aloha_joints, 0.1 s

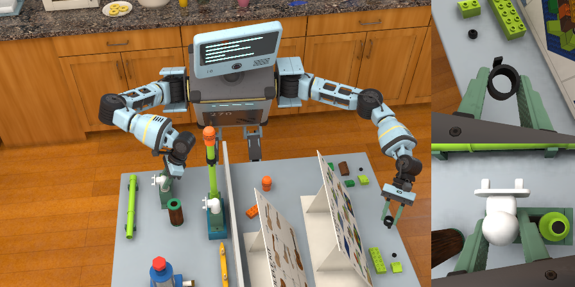R joints 150 43 -114 117 -91 100 143, 477 -282 111, 12 -46 -88, -96 -27 1, 32. L joints 128 65 -107 58 -43 48 -56, 668 541 67, 63 -37 -68, -50 -86 0, 32. Torso joints 333. Base. Camera 1679 -35 1514, -71 -2 -71, 2 100 -5
[2.232, 1.142, -1.876, 1.008, -0.756, 0.842, -0.985, 0.29, 2.613, 0.743, -1.995, 2.048, -1.580, 1.744, 2.498, 0.29, 0.333, 0.000, 0.000, 0.000]

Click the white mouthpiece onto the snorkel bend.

[2.228, 1.140, -1.876, 1.005, -0.754, 0.841, -0.987, 0.29, 2.608, 0.737, -2.024, 2.051, -1.592, 1.714, 2.508, 0.00, 0.334, 0.000, 0.000, 0.000]
